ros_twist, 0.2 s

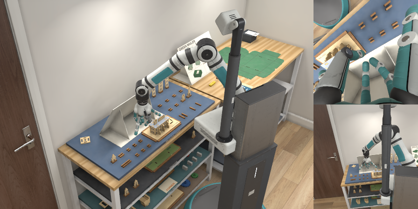R 363 433 160, 3 -2 -100, 94 33 2, 18, tips 0 -17 146, 108 -35 134, 10 13 146, -10 14 147, -108 -35 134. Base. Camera -1073 1237 1461, 69 -43 -58, -54 -84 -1

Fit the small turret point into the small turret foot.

twist: {linear: {x: -0.051, y: 0.214, z: -0.029}, angular: {x: 0.01, y: 0.01, z: -0.02}}
gripper: {position: 0.019}
thumb: {thumb_x: 0.000, thumb_y: 0.000, thumb_z: 0.000}
index: {index_x: 0.016, index_y: -0.002, index_z: -0.019}
middle: {middle_x: 0.000, middle_y: 0.000, middle_z: 0.000}
ring: {ring_x: 0.000, ring_y: 0.000, ring_z: 0.000}
little: {little_x: 0.006, little_y: 0.002, little_z: 0.010}
cmd_vel: {linear: {x: 0.000, y: 0.000}, angular: {z: 0.00}}
